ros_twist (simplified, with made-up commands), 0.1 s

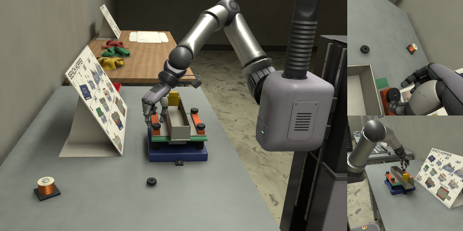R 437 -45 122, -1 -1 -100, 85 53 -1, 19, tips 12 17 104, 13 61 105, 6 36 60, -8 33 53. Base. Camera 480 878 522, -10 -92 -38, -100 9 4

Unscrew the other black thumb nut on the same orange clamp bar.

twist: {linear: {x: 0.000, y: 0.000, z: 0.000}, angular: {x: 0.02, y: 0.03, z: -2.22}}
gripper: {position: 0.019}
thumb: {thumb_x: 0.000, thumb_y: 0.000, thumb_z: 0.000}
index: {index_x: 0.000, index_y: 0.000, index_z: 0.000}
middle: {middle_x: 0.000, middle_y: 0.000, middle_z: 0.000}
ring: {ring_x: 0.000, ring_y: 0.000, ring_z: 0.000}
cmd_vel: {linear: {x: 0.000, y: 0.000}, angular: {z: 0.00}}
